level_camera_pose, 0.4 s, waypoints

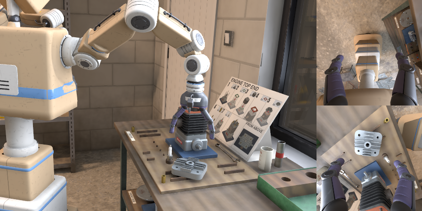R 130 370 1007, 0 100 0, -95 0 31, 125, tips 0 -71 146, 0 71 146. L -440 316 1403, 0 100 0, 98 0 -19, 126, tips 0 75 146, 0 -74 147. Base. Camera 529, 1 27 96, 100 -4 0
R533593502500600500405500531125t500500500i500500500 L390579601500600500598500481126t500500500i500500500 B500500500

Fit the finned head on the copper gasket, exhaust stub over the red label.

R532608495500600500408500539125t500499501
